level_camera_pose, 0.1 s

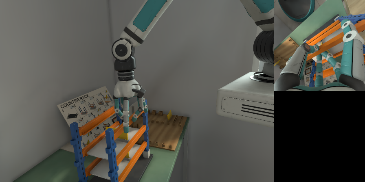R -39 270 605, 3 100 -1, -92 3 40, 10, tips 0 -14 146, 90 -29 145, 7 10 146, -7 10 146, -89 -29 145. Base. Camera 1368, -1 26 96, 100 5 0
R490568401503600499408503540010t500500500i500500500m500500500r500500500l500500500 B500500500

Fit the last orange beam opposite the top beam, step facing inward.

R490569401503600499408503540000t500519488m498485492r503483491
